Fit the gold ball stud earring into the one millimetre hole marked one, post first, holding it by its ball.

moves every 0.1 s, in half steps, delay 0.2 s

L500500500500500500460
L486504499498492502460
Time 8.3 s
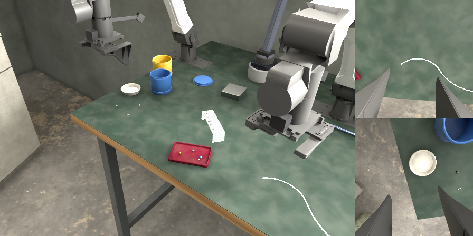C536 R452606469502600499572498431075 L558608369498600501573502432075

L462508497494482501460
L437512500491464502465
L413516506491448504500
L396520510491436504500
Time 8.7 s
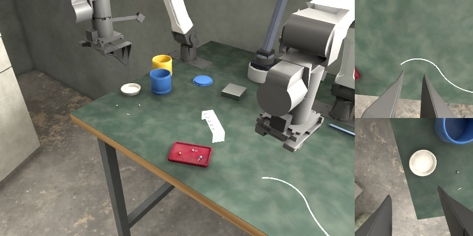C536 R452606469502600499572498431075 L557608369498600501575502434019

L393522514491426504500
L391524516491420504500
L393524516491416504500
L395524518491414502500
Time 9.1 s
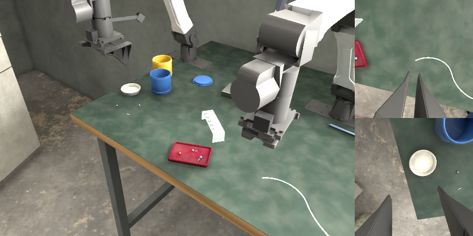C536 R452606469502600499572498431075 L545609373497600499588503453013

L398522521492414500500
L402522524492414500500
L406522523494414499500
L410524523494414497500
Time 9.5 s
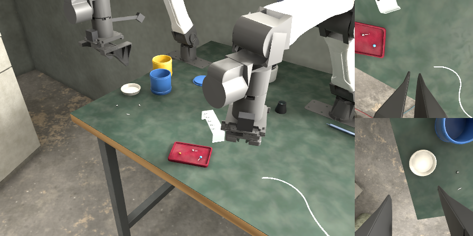C536 R452606469502600499572498431075 L531612378496600496599503485013

L410526521494414497500
L414532522494414497500
L418536525495414495500
L422538524495416495500
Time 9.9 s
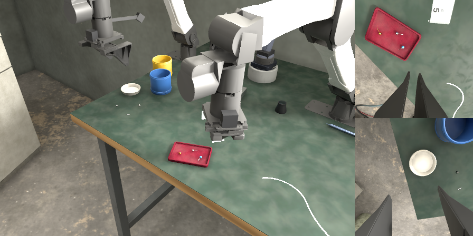C536 R452606469502600499572498431075 L517614382496600493598506520013

L425540518495418495500
L433540511494428497500
L440540503494438501500
L460546498496454499500
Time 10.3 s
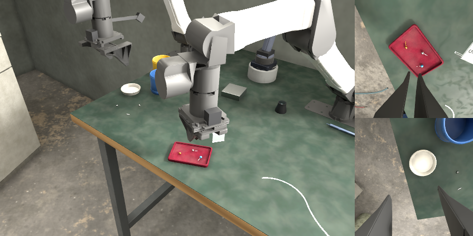C536 R452606469502600499572498431075 L504617387497599491586508551013

L484552499497468493500
L498550498498480491500
L501542496498488491500
hold
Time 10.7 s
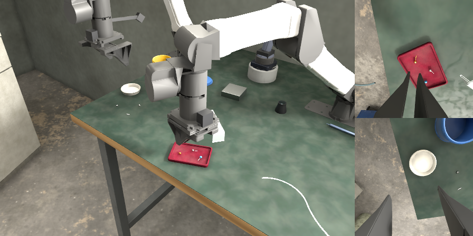C536 R452606469502600499572498431075 L499621388498599490574508567013

hold
hold
L502532498
hold
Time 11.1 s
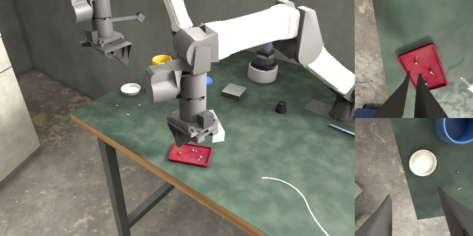C536 R452606469502600499572498431075 L499622388499599490572508569013

hold
L495526495497498495500
L483522493496498501500
L477524492
L475526491
L473526493
L478530496
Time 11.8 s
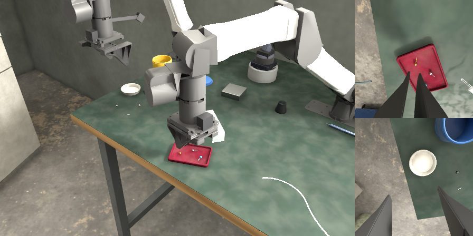C536 R452606469502600499572498431075 L499624388500600490572507569013

L480530496
L480528496494498501500
L488520498496498499500
L498510498498498498500
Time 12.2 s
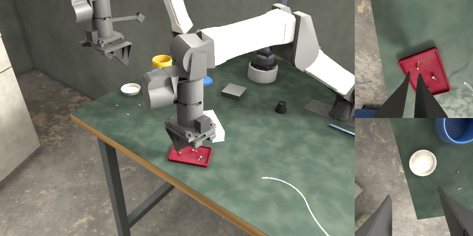C536 R452606469502600499572498431075 L497625388499599490572507569013

L502506498500498498500
L502504498
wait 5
L506514501501498496500
L512524502500498492500
L514532503500498490500
L515540505500496488500
L516542503500496488500
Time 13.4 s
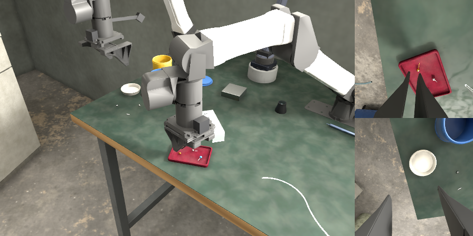C536 R452606469502600499572498431075 L497625388499599490572508569013

L516542503
L516542503500498488500
L512534502
L500512500498500498500
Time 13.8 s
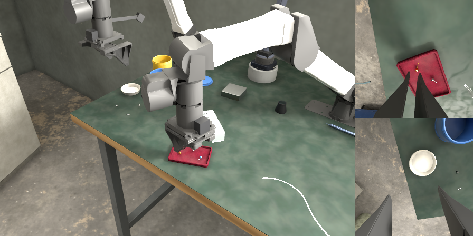C536 R452606469502600499572498431075 L498627388501600490571506570013

L494494497498500502500
L493490497497500504500
L493490497
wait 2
L494500497500496502497
L496508497500492500496
L500522498501492496500
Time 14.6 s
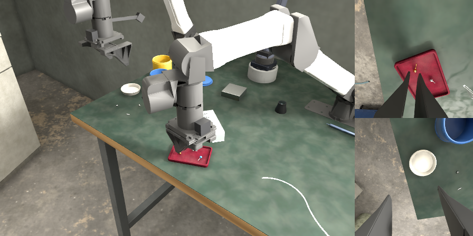C536 R452606469502600499572498431075 L498627388501600491571505570011

L502534500501492494500
L504540501502494492500
L506544501504496491500
L506548501504496491500
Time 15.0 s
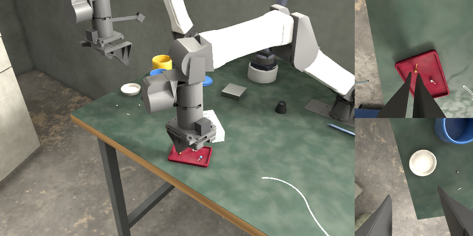C536 R452606469502600499572498431075 L498627388502600491570505571009

L506548501504496491500
L504538503
hold
hold
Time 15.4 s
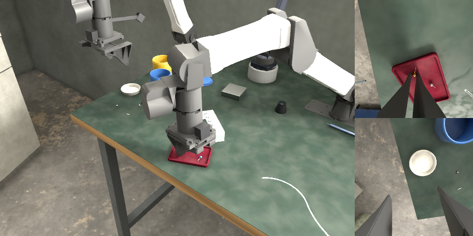C536 R452606469502600499572498431075 L499631388504600492570503571009

L498498498500498502500
L494470497497500507500
L494466497
L494466497
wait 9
L494468497497500507497
hold
hold
hold
hold
hold
R517494487487488504460 L494450499496500509496
R536488472474476509460 L492434498496502511500
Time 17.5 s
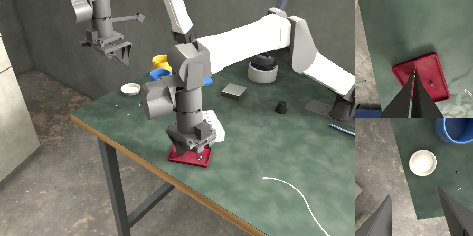C536 R452606469502600499572498431075 L499630388504600492570503572004

R557480456459462514460 L494426501491516513500
R575466437445450522460 L495420503487532514509
R579456420432442526467 L498412508483548515509
R576458413427440529500 L506410513481560513509
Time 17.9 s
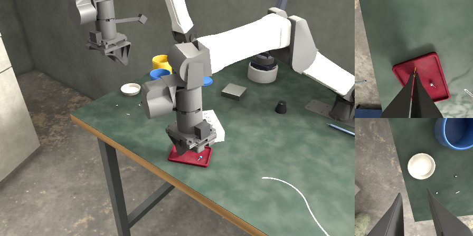C536 R456607469502600496576496435033 L499629388503600492570504571004

R574464412428440527500 L512416521480568510509
R576468411430440527500 L515428525480572506509
R577468409430438527500 L526438532482574501509
R577464405428438527500 L538442534485576495509
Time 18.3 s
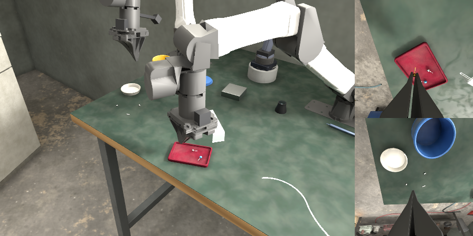C536 R469602462496595469590490459000 L499619390496599487583510555005

R577460407426438526500 L540444534485576493509
R577458409426438526500 L540444534485576493509
R578458411425438528500 L542446537485574493509
R580458412425438528500 L545448539485574491509
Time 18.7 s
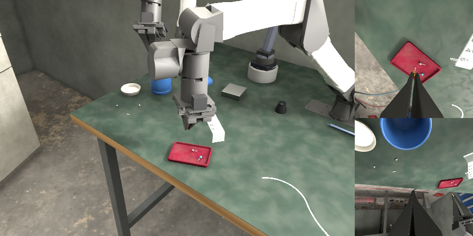C536 R482600453499583444599492487000 L503614395493599485596511526005

R583460410425438528500 L547452540486574489509
R585464410425438528500 L547454542486574489509
R587480411430438527500 L549456544488574489509
R589496411432438526500 L550460546492574488509
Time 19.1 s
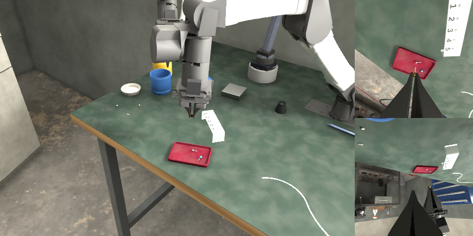C536 R493599444510565425599502515000 L506608401490598483599510495005

R590500412432438526500 L548462546494572489509
R590502412430438525500 L547464544498568491509
R585504419432440524500 L543468539498560491509
R580492424430442523500 L542470537500552492509
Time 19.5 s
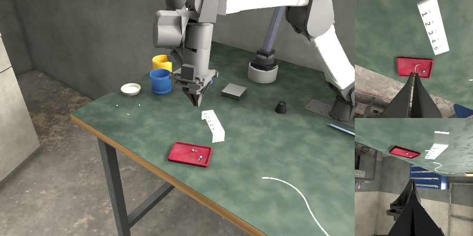C536 R506601434526546415591518538000 L509605407487598483593506463005

R566470423433450522500 L531472528499540496509
R555454425437460518500 L524476523500530498509
R539452436451476511500 L521480518502520500509
R526458450466490506500 L516482513502514500509
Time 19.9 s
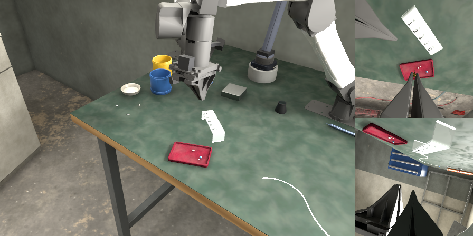C536 R516606424544529415578535552000 L512603411487598484582502443005

R515462462 L509490504500506502509
R508464471 L500494498500502502509
R501472482 L499496496500500502509
R499482494491498502500 L498494498500500502509
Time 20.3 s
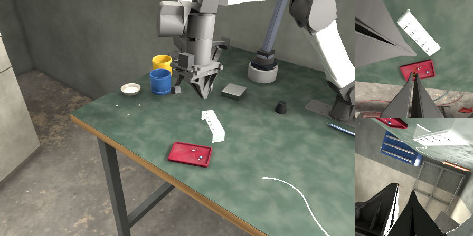C536 R520604419550519416572545553000 L514603412487598484578500438005

L498494498500500502509
R500488498 L498494500500500502509
L498494500500500502509
L498494500500500502509
R503488496 L498494500500500502509
R503484484494502499500 L498494500500500502509
R503478472493506495500 L498494500500500502509
R501478465493510493500 L498494500500500502509
R500478459496514491500 L498494500500500502509
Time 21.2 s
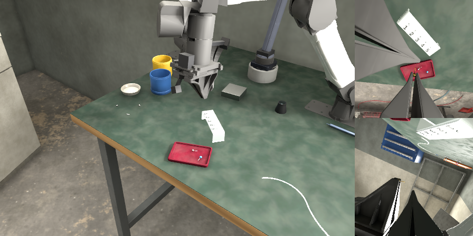C536 R520602418550516415572547551000 L514603412487598484579500438005

R496482458496516489500 L498494500500500502509
R492482458496518489500 L498494502500500502509
R490480459496518489500 L495494505501500504509
R487478461496518491500 L494494511501500504509
